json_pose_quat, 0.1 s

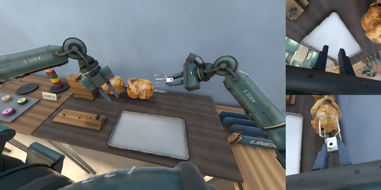R 546 50 186, 19 78 -59, 84 18 51, 21. L 380 262 166, 4 -43 -90, 73 -61 32, 24. Base. Camera 108 29 477, 70 25 -67, 34 -94 0
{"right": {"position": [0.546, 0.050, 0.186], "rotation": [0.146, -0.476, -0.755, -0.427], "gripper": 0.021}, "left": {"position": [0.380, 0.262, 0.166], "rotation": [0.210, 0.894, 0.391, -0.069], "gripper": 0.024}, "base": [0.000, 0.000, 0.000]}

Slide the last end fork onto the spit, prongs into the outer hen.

{"right": {"position": [0.556, 0.030, 0.172], "rotation": [0.204, -0.510, -0.738, -0.393], "gripper": 0.000}, "left": {"position": [0.371, 0.278, 0.151], "rotation": [0.167, 0.927, 0.332, -0.056]}}
